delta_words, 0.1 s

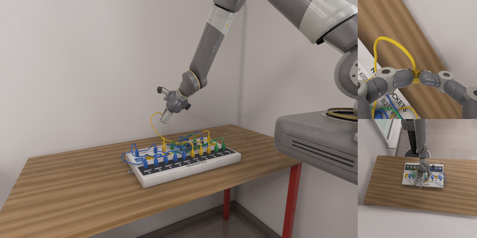R -76 211 962, -50 65 58, 26 -53 81, 7, tips 0 -18 158, 30 110 169, 0 13 161, -30 107 170. Base. Camera 404, 0 23 97, 100 1 0

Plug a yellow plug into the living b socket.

R left 23 down 4 near 36 tipnear 1 cw 7 tipleft 9 close 7t500512493i500504497m500482489r500499501 B500500500
